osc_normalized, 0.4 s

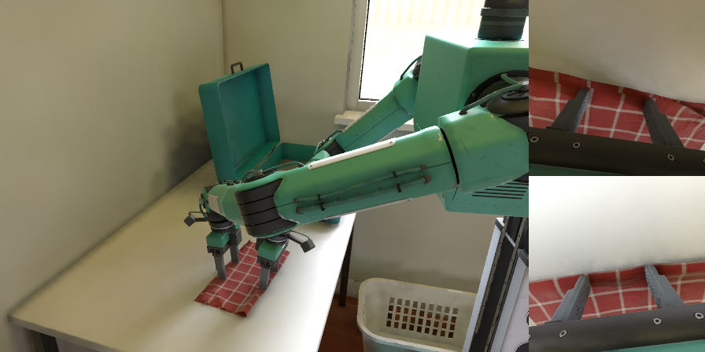R 474 -51 774, 12 -3 -99, 22 97 0, 70. L 590 -76 775, -11 2 -99, -22 -97 0, 70. Base. Camera 356 821 1443, 14 -91 -40, -99 -15 1

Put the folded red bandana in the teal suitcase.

[0.001, 0.003, -0.014, 0.000, 0.000, 0.000, -0.18, 0.000, 0.002, -0.011, 0.004, -0.001, -0.002, -0.17, 0.000, 0.000, 0.000]
